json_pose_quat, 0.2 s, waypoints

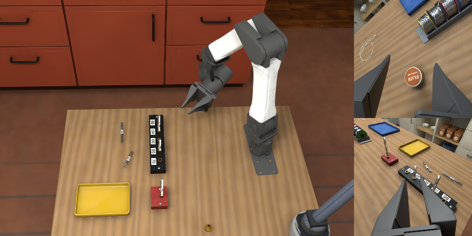R 291 -368 135, 72 63 -28, 69 -68 25, 24. L 286 300 111, 82 -11 -57, -49 -64 -59, 75. Camera 461 502 1129, -10 -64 -76, -99 11 4
{"right": {"position": [0.291, -0.368, 0.135], "rotation": [0.136, -0.707, -0.376, -0.583], "gripper": 0.024}, "left": {"position": [0.286, 0.300, 0.111], "rotation": [0.151, -0.793, 0.395, -0.439], "gripper": 0.075}}

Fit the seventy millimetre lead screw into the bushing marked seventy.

{"right": {"position": [0.292, -0.354, 0.133], "rotation": [0.084, -0.718, -0.440, -0.533]}}
